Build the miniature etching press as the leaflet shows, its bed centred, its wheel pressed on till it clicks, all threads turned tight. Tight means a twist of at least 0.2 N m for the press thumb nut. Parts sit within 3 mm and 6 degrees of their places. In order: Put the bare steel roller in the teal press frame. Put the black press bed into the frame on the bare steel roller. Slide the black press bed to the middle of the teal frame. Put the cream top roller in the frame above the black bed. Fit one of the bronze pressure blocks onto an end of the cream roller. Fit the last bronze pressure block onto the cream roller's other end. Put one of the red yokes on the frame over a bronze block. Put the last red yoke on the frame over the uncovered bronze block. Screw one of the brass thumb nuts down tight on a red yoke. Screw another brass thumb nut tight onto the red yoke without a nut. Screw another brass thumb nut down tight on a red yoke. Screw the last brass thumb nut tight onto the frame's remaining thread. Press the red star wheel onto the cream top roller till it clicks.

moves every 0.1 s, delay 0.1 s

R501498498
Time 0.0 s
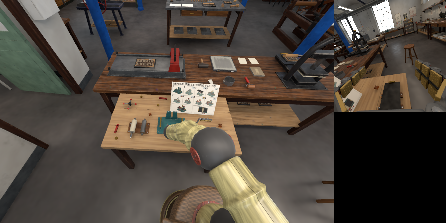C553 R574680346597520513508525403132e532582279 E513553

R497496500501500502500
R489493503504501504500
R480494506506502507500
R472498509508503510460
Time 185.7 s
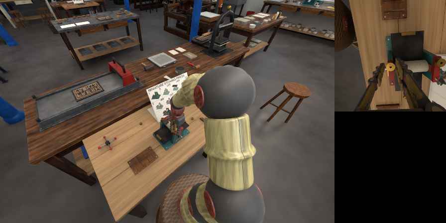C549 R516687371500600501424499565033e531543298 E471548

R501499499500445500500
R501499499500446500500
R500499499500446500500
R500498500500445500500
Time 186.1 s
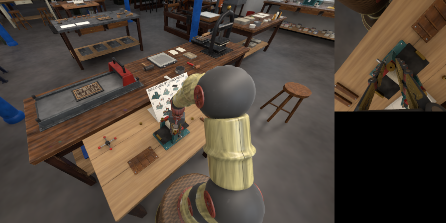C549 R516687371500600500401500489033e531543299 E471548

R501498500500445500500
R501498499500446500500
R501499499500446500500
R500499499501445500500
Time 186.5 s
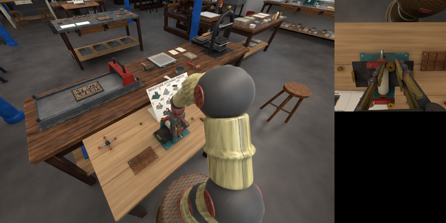C549 R516687371500600500441500420033e531543299 E471548

R500499500501445500500
R500498499500446500500
R500498499500446500500
R500499500500445500500
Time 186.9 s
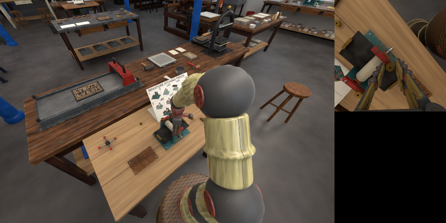C549 R516687371500600500519500402033e531543299 E471548

R500499499500445500500
R500498499500446500500
R501498499501446500500
R501499499501446500500
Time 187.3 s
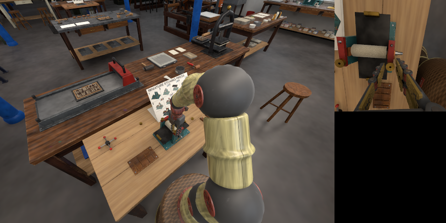C549 R516687371500600501585500447033e531543299 E471548

R500499499500449500500
R500498499500468500500
R500498499500489500500
R501499499
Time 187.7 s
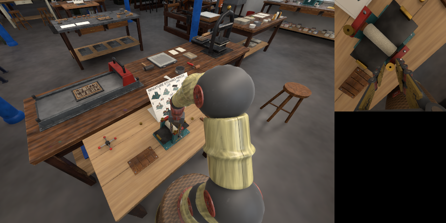C549 R515687371500600501600500493033e531543299 E471548

R501499499500500500467
hold
hold
hold
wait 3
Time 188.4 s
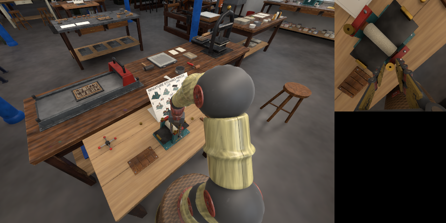C549 R516687371500600501600500493031e531543299 E471548

hold
hold
hold
hold
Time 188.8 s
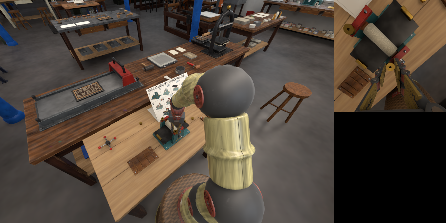C549 R516687371500600501600500493023e531543299 E471548

hold
hold
hold
R501498499500523500500
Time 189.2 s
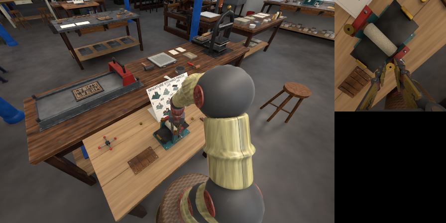C549 R516687371500600501600500493023e531543299 E471548

R501498499500546500500
R501498499500554500500
R502498499500554500500
R502498499500555500500
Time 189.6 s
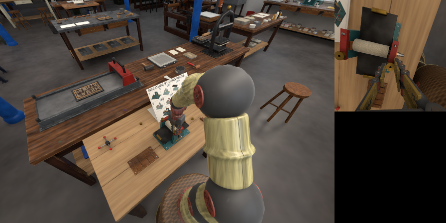C549 R516687371500600501569500427023e531543299 E471548

R502498499500555500500
R502498499500554500500
R502498499500554500500
R502498498500555500500
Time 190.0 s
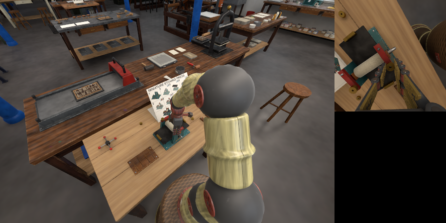C549 R516687371500600500494500400023e531543299 E471548

R502498498500555500500
R502498498500555500500
R502498498500554500500
R501498498500554500500
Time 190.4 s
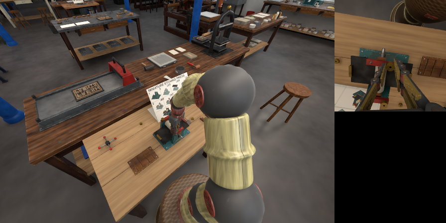C549 R516687371500600501422500437023e531543298 E471548

R501498498500555500500
R501498498500555500500
R501498498500554500500
R501498498500554500500
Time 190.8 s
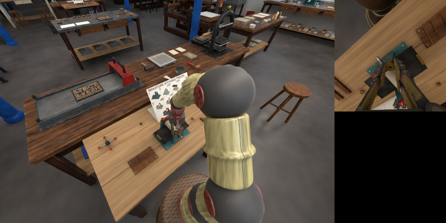C549 R516687371500600501401500514023e531543298 E471548

R501498498500555500500
R501498498500555500500
R501498498500554500500
R501498498500554500500
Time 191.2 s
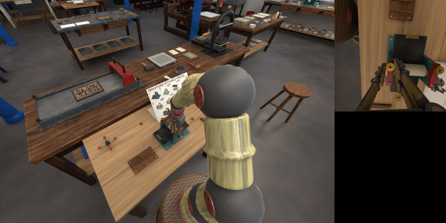C549 R516687371500600501443499582023e531543298 E471548

R501498498500555501500
R501498499500555501500
R501498499500555500500
R501498499500554500500
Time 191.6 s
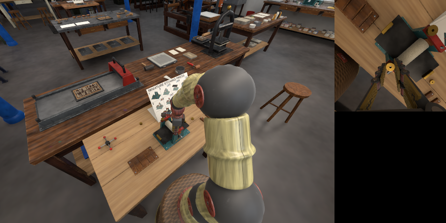C549 R516687371500600501522499598023e531543299 E471548

R501498499500554500500
R501498499500555500500
R501498499500551500510
R501498499500532500500
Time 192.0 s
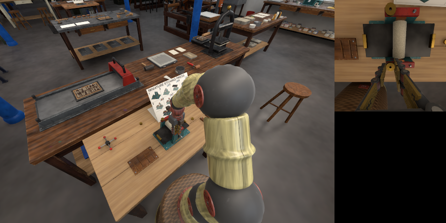C549 R516687371500600501585500552023e531543299 E471548

hold
hold
hold
hold
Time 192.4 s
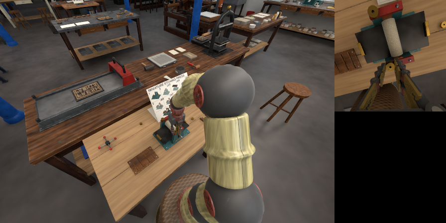C549 R516687371500600501590500544031e531543299 E471548

hold
hold
R500499499500496500500
R501499499500477500500
